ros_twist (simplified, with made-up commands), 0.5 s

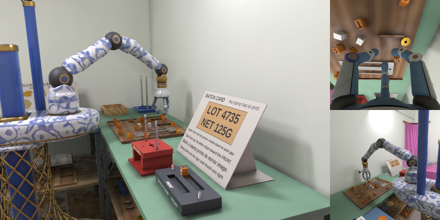R 610 127 98, -1 0 -100, 88 -48 -1, 34, tips 0 -25 146, 22 13 147, -22 13 146. Base. Camera 104 -1452 422, 31 93 -18, 95 -32 -3

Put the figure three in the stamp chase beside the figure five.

twist: {linear: {x: 0.056, y: 0.199, z: -0.037}, angular: {x: -0.02, y: -0.01, z: 0.46}}
gripper: {position: 0.034}
thumb: {thumb_x: 0.000, thumb_y: 0.000, thumb_z: 0.000}
index: {index_x: 0.000, index_y: 0.000, index_z: 0.000}
middle: {middle_x: 0.000, middle_y: 0.000, middle_z: 0.000}
cmd_vel: {linear: {x: 0.000, y: 0.000}, angular: {z: 0.000}}
